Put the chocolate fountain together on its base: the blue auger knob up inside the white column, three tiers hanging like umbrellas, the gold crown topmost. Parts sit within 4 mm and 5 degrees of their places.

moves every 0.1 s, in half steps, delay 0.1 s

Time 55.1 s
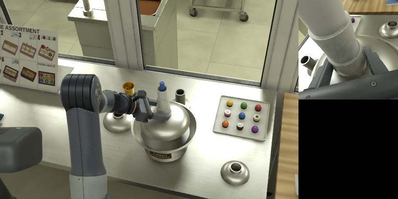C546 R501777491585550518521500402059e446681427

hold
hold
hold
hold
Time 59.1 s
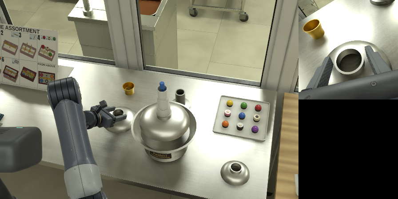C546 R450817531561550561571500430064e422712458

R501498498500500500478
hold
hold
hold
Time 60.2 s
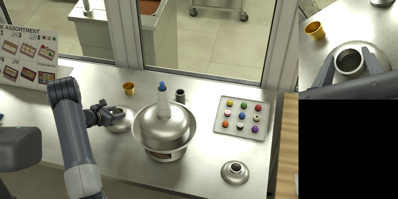C546 R450814531561550562571500430051e423711457

R511402489500498500500
R514394486
R518396482
R522396479502500501500
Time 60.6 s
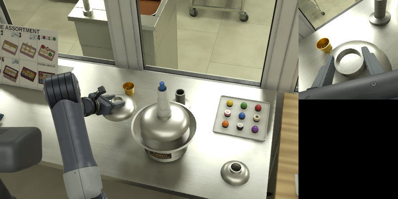C546 R452793528560550562572500431051e426696446

R524396478
R525400476500500500500
R526402474
R529400473
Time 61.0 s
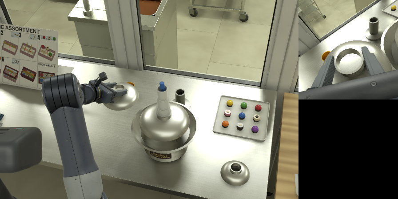C546 R457771523560550562572500431051e432683430

R531400472
R533404468500502500500
R534404465
R537406463501504498500
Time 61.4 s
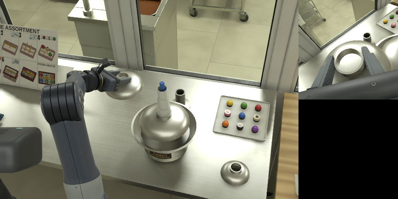C546 R464749517560551562572500430051e437674412

R542408461
R547412459500504500500
R553418457500506500500
R562428455500506500500
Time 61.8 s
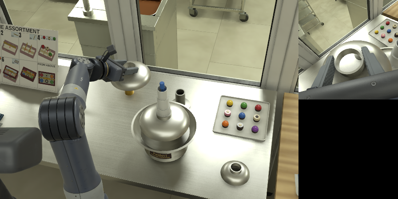C546 R473730508562550560570500428051e441670396

R572442452500506500500
R583468452
R588494455501504498500
R576524463501504498500
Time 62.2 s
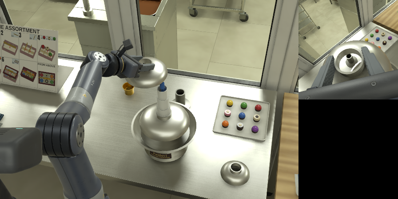C546 R490720498564551558567500426051e442669383

R556544474
R535558484500502500500
R516562492
R505558498
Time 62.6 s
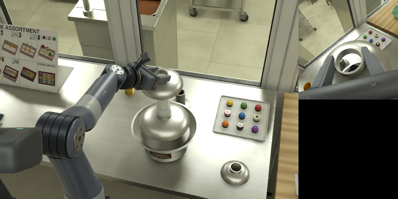C546 R501730492565550557566500425051e441669383

R501548498
R500526500
R500508500
hold
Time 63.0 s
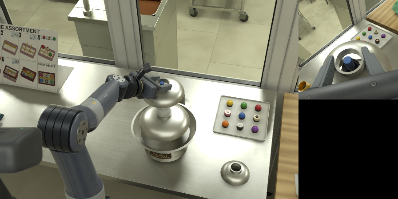C546 R501739492565550557566500425051e443669387

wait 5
R496516500
R493534501
R496544500
R500546500
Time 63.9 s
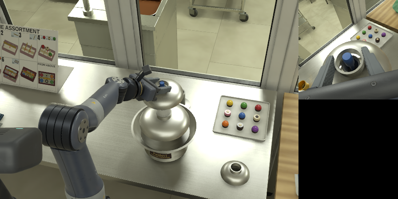C546 R500742492565550557566500425051e443669389

R500548500
R500550500
R498548499
R498548499
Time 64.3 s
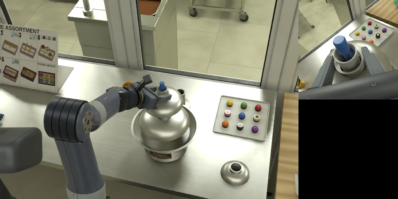C546 R500753493565550557566500425051e445670396

R500542500
R500536500
R499520497
R499506497500500500523
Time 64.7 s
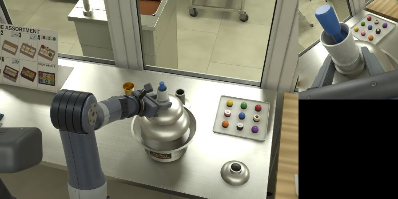C546 R500762493565550557566500425051e447672403

hold
R500500500
hold
hold
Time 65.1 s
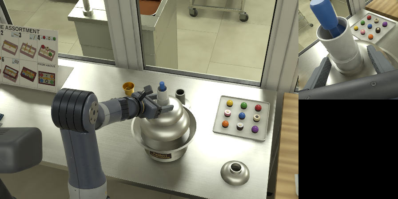C546 R500763492565550557566500425074e447672404

hold
R485488485
R470474468
R464460446500502500500
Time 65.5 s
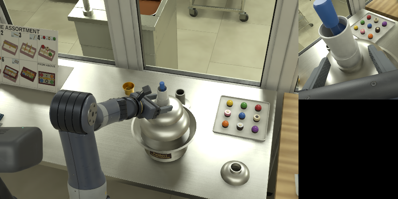C546 R498762490565550557566500425074e446671402

R473458430499504502497
R509472421498508504500
R551492424497512503500
R577510430497516503500
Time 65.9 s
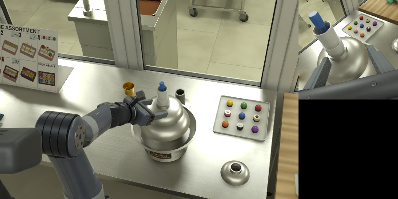C546 R496755475567551554563500422071e442669383

R584522440497518503500
R584534449497520503500
R586546456498524504500
R584558466498526504500
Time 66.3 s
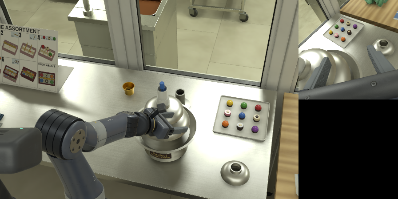C546 R514760462572554543552500414071e442669383

R581566473497528503500
R573572481497528503500
R571576486499526502500
R570578488499524502500
